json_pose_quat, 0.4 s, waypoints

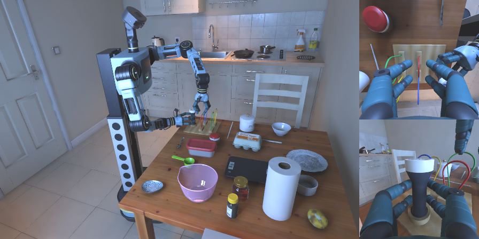R 380 77 70, 92 39 0, 39 -92 0, 22, tips 19 -18 130, 19 20 131, -19 19 130, -19 -19 130. L 447 -5 156, -6 1 -100, -96 26 7, 26, tips 19 21 131, 19 -21 131, -19 -21 131, -19 21 131. Base. Camera 512 -1350 788, -14 88 -45, 99 12 -7
{"right": {"position": [0.380, 0.077, 0.070], "rotation": [0.140, -0.692, -0.141, -0.694], "gripper": 0.022, "thumb": [0.019, -0.018, 0.130], "index": [0.019, 0.020, 0.131], "middle": [-0.019, 0.019, 0.130], "ring": [-0.019, -0.019, 0.130]}, "left": {"position": [0.447, -0.005, 0.156], "rotation": [0.022, 0.608, -0.793, -0.025], "gripper": 0.026, "thumb": [0.019, 0.021, 0.131], "index": [0.019, -0.021, 0.131], "middle": [-0.019, -0.021, 0.131], "ring": [-0.019, 0.021, 0.131]}, "base": [0.000, 0.000, 0.000]}

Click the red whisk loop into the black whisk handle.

{"right": {"rotation": [0.142, -0.692, -0.144, -0.693], "gripper": 0.007, "thumb": [0.019, 0.012, 0.112], "index": [0.019, -0.025, 0.099], "middle": [-0.019, -0.025, 0.099], "ring": [-0.019, 0.025, 0.099]}, "left": {"position": [0.448, -0.005, 0.152], "rotation": [0.022, 0.606, -0.795, -0.023], "gripper": 0.016, "thumb": [0.019, 0.015, 0.131], "index": [0.019, -0.016, 0.131], "middle": [-0.019, -0.016, 0.131], "ring": [-0.019, 0.016, 0.131]}}
